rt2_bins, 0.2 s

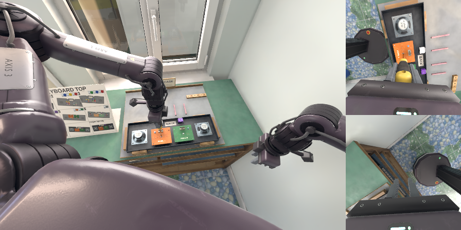R 403 -230 177, 0 1 -100, -100 0 0, 25. L 398 211 202, 0 1 -100, 97 26 0, 32. Base. Head 22 55. Camera 121 26 732, 53 21 -82, 37 -93 0

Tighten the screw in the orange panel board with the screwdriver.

0 128 128 128 128 128 128 197 129 128 128 128 128 44 254 128 128 128 128 128
